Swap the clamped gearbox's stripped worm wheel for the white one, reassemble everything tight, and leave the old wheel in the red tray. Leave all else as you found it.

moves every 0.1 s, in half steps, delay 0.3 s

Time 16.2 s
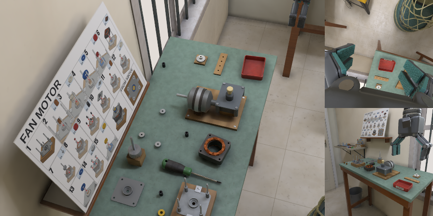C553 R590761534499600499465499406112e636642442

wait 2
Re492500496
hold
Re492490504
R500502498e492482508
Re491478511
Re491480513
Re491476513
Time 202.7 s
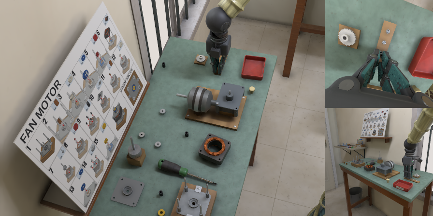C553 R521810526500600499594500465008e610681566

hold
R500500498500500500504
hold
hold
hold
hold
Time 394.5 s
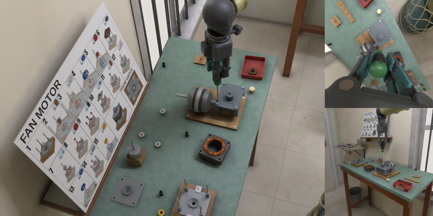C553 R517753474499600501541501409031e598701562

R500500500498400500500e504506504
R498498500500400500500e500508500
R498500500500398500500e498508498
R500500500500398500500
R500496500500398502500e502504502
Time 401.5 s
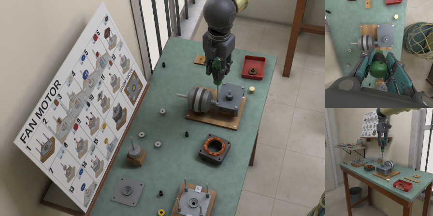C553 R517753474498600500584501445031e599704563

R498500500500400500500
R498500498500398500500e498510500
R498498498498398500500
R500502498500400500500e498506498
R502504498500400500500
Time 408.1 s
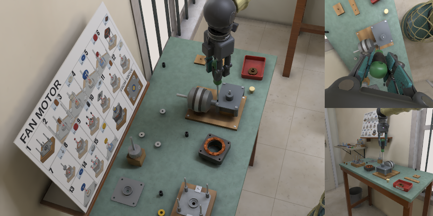C553 R517753474497600499560501420031e599704563

R500512500e502512502
R500508500500496500500
hold
hold
R500500498
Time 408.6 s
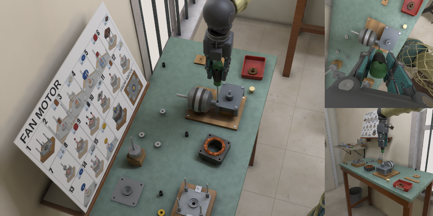C553 R517754474498600498597501475031e599706563

R500494498498500500500
R498492498
hold
R500504498
R500512498
R502510500
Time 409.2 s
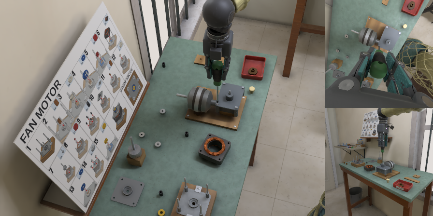C553 R516754474498600497597501476031e599706563

R502504500
hold
hold
R500504500500542500500e502504502
R500506500500584500500e502506502
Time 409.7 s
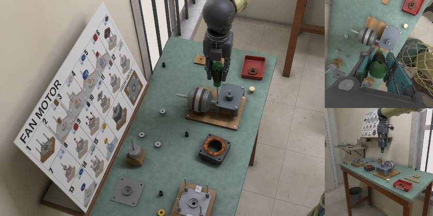C553 R517755474498600497597501476031e599706563

R502506500500600500500
R500506498502602500500e496500498
R500506498502602498500
R500506498502602500500e496498496
R500506500500602500500e496502496
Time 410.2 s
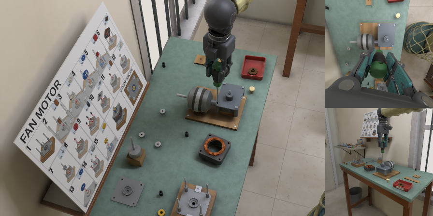C553 R517755474497600497574501433031e600706563

R500506500500602500500e494502494
R498506498500602500500e494496496
R500506498502602500500e494498494
R500506498502580498500
R500506500500542498500
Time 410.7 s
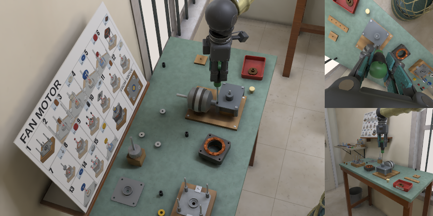C553 R517755474496600500490499401031e599705563

hold
R500506500
hold
R500498500500500500500
R500484500500492500500
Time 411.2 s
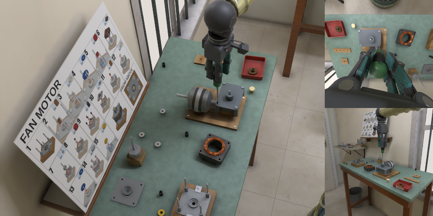C553 R517755473497600501440500420031e598704562

R502476500500466500500e500490498
R506482498500430500500e502498500
R508492498500406500500e506504506
R508496500500400500500e508506508
R510500497500400500500e506506504
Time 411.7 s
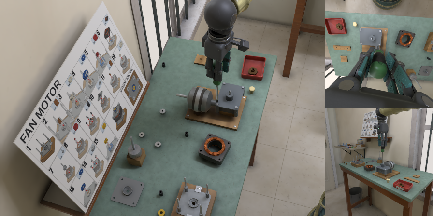C553 R517753473497600501450500414031e598703562

R514502495500396500500e508506506
R514496495500396500500e508504506
R516496495498398500500e506504504
R520502493500398500500e508510508
R518498493500398500500e506508506
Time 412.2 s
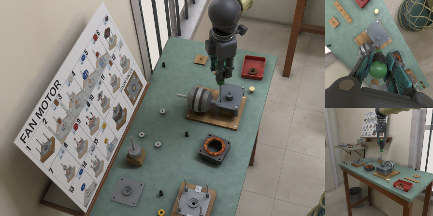C553 R520752473497600499539500408031e600704564

R520502493500396500500e504506502
R520500493500394500500e504508504
R518494493498394500500
R520500491498392500500e502504500
R520504491500392500500e498514498
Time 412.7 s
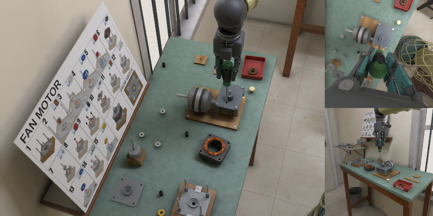C553 R524752471498600497598501480031e602706565

R514498493500394500500e496510498
R512496491500394500500e494504496
R514502491500394500500e494508496
R510498493500396500500e494502494
R506498496500396500500e494500496
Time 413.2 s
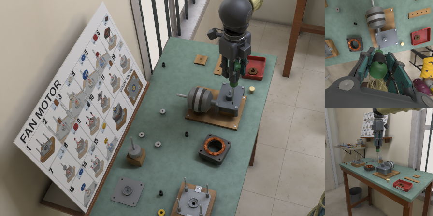C553 R529751470501600497569502572031e602707565

R506500496500396500500e494504496
R504504496500398500500e496504498
R502508498500404500500e494506498
R500512498500438500500e498510498
R500514498500476500500
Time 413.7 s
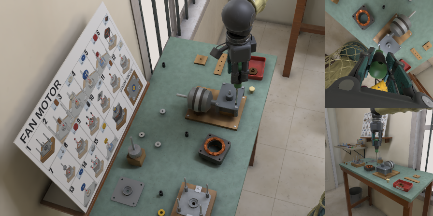C553 R531752468503600500478501598031e601709564

hold
R500504500500500500500
hold
hold
R498504500500528500500
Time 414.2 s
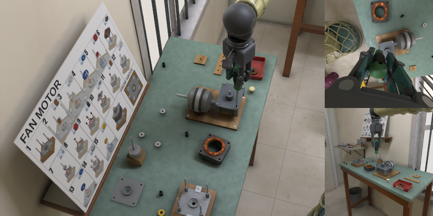C553 R532754468502600501436500577031e600710564

R498504500502558500500e500498500
R500504500502582500500e502500502
R500504502502598500500e506500506
R500504504500606500500e508500506
R500504504500606500500e508500504
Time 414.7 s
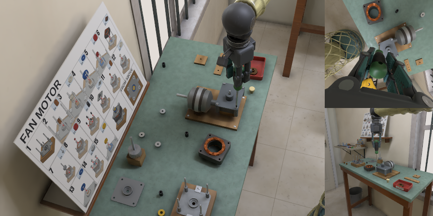C553 R531754468503600500459501591031e600710564

R500502502502606500500e506496504
R500502500502604500500e506498504
R500502500502602500500e506496506
R500502502502602500500e506496506
R502502502502602500500e504496504
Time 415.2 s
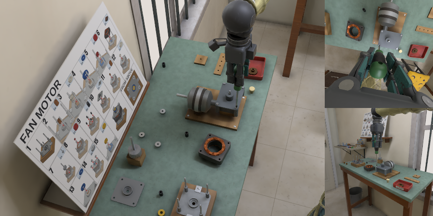C553 R532755468502600497552502585031e602710565

R502502500502602500500e504496504
R502502500502600500500
R502502500500598500500e504494502
R502502500500600500500e502498500
R502502498500600500500e500502500
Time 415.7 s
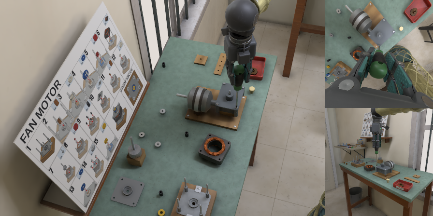C553 R532755469499600496600501507031e604709566

R500502498500600500500
R500502498500600500500e498494498
R500502498502600500500e496500498
R500502498502600500500
R500502498500600500500e494492494
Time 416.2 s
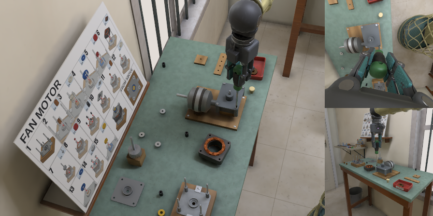C553 R532755468496600497564500423031e605707567

R500502498502600500500e492498494
R500502498502600500500e492496494
R498502498502602500500e490494493
R500502498502600500500e492494494
R500502498502600500500e492494494
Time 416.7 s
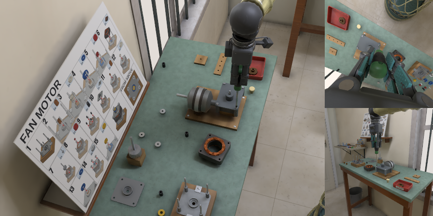C553 R532755468496600500476500403031e603706566

R498502500502600500500e492498494
R498502500502602500500
R498502500500602500500e496494496
R498502500502602500500e496502498
R498496500502572500500
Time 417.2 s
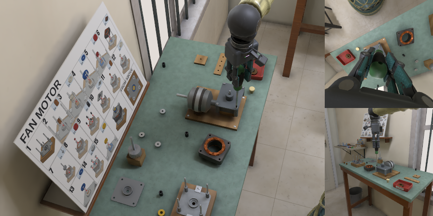C553 R532755467499600503407500463031e601704564

R500488498
R500486498500476502500e502494502
R502490498500430502500e502504502
R502496500500406500500e504504504
R502498500500400500500e502504500
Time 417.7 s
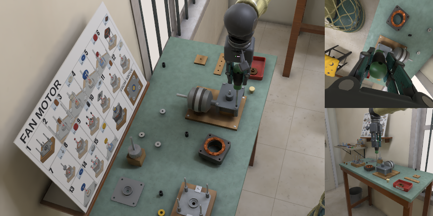C553 R532753468501600503402500521031e600703564

R502498500500398500500e504504502
R502500500500400500500e504506502
R500498500500400500500e508506508
R500500502500400500500e508504506
R502500502500400500500e510506507
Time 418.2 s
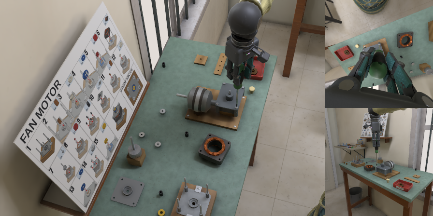C553 R532753468497600503422500437031e602704565

R502500500500398500500e506508504
R500498500500400500500e504504502
R500498500500398500500e504504502
R500500500500400500500e506508506
R498498502500400500500e504508504
